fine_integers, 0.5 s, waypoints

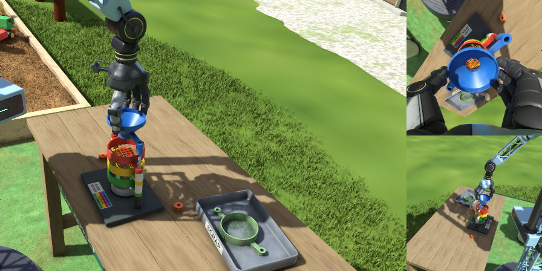R 393 406 1050, 0 4 -100, -29 96 3, 104, tips 0 -66 175, 30 53 178, 0 61 178, -30 54 178. Base. Camera 1096 -392 1652, -41 75 -52, 83 54 12
39271,40601,105041,-4641,30994,561,10421,0,-6626,17538,3034,5334,17762,0,6125,17782,-3034,5362,17776,0,0,0

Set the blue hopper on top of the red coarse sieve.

39239,40623,104135,-4636,30979,543,8943,0,-4382,17554,3034,4135,17713,0,4823,17808,-3034,4257,17712,1,1,-1
